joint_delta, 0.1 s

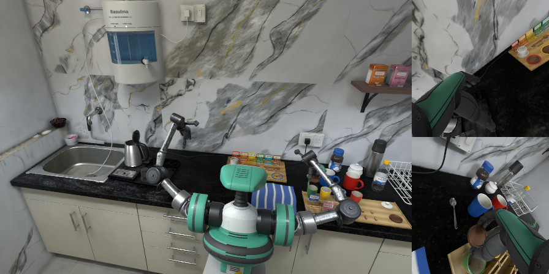R joints 142 76 -93 109 66 -105 73, 538 -421 110, 2 -2 -100, 63 -78 3, 54, tips 15 11 124, 24 80 125, 6 81 125, -10 43 56, -22 42 51. L joints 144 62 -62 85 86 -115 22, 490 365 307, 0 0 -100, -100 0 0, 96, tips 15 12 123, 21 -106 124, 4 -106 125, -13 -107 122, -28 -104 102. Torso joints 88. Base. Camera -795 -23 1010, 88 18 -45, 20 -98 -1

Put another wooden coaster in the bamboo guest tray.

R477415508486516484573485t501512499i499494499m500494499r500499501l500500500 L500501500502501500500500 B500500500
